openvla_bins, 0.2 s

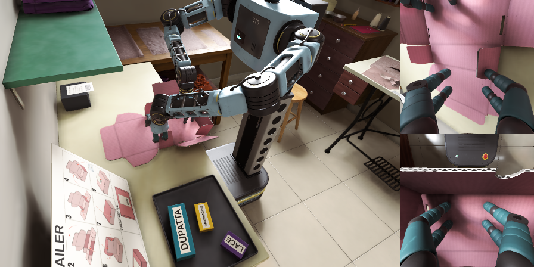R -71 -86 1070, -8 70 71, 44 66 -61, 56, tips 19 -36 131, 19 36 131, -19 36 131, -19 -35 131. L -178 -13 906, -26 31 91, 33 92 -22, 57, tips 19 37 131, 19 -36 131, -19 -36 131, -19 36 131. Base. Camera 1517, 7 -70 -71

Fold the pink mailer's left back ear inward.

128 128 128 128 128 128 138 128 128 128 128 128 128 128 128 128 128 128 128 120 127 146 126 121 119 126 128 127 128 128 128 128 128 128 128 128 128 128 128 128 128
